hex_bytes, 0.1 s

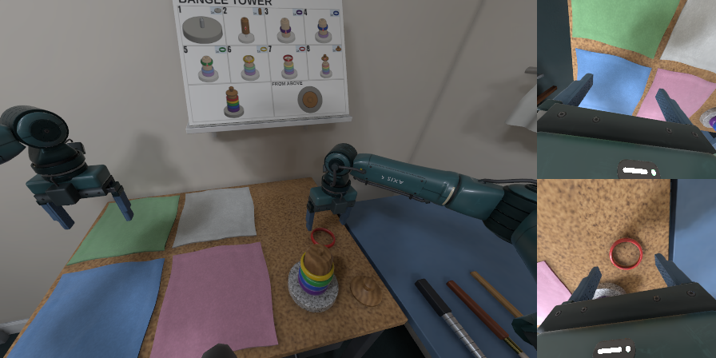R 167 436 405, 0 100 0, 98 0 22, 94. L -376 326 315, 0 100 0, 98 0 21, 110. Base. Head -12 35. Camera 1307, 0 57 82, 100 0 0

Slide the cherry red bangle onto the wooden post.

7FB7FE87180080080024E800800800800800800000800800800800800
